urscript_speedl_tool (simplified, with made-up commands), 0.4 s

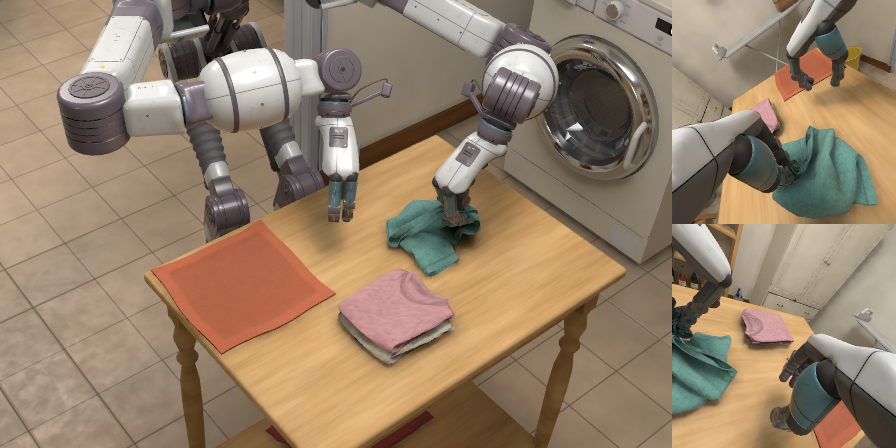R 49 1183 1398, 1 100 0, -2 0 -100, 44, tips 21 26 153, 30 90 155, 6 90 154. L 266 1177 1376, 10 99 10, 72 -14 68, 0, tips 22 -47 154, 30 -65 156, 4 -60 153. Base. Camera 2073, 2 66 75, 100 -3 0

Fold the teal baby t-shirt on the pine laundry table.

right: speedl(in_tool([0.045, 0.028, 0.003, 0.08, 0.22, -0.23]), a=5)
right: rq_move(159)
right: set_thumb([0.000, 0.000, 0.000])
right: set_index([0.000, 0.000, 0.000])
right: set_middle([0.000, 0.000, 0.000])
left: speedl(in_tool([0.000, 0.000, 0.000, 0.00, 0.00, 0.00]), a=5)
left: rq_move(255)
left: set_thumb([0.000, 0.000, 0.000])
left: set_index([0.000, 0.000, 0.000])
left: set_middle([0.000, 0.000, 0.000])
set_base([0.000, 0.000, 0.000])
